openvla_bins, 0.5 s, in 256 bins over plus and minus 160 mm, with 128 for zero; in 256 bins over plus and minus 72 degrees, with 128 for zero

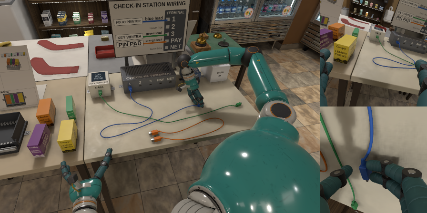R 198 -24 1081, 35 81 46, -34 -35 87, 24, tips 0 -42 146, 12 -3 139, -12 1 142. L -238 175 664, -24 -57 78, 95 -31 7, 126, tips 0 75 145, 12 -74 147, -12 -74 147. Base. Camera 721, 3 -74 -67

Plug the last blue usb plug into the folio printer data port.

128 132 132 128 128 128 49 128 128 128 128 129 129 128 128 128 128 128 128 128 128 128 255 128 128 128 128 128 128 128 128 128 128 128 128
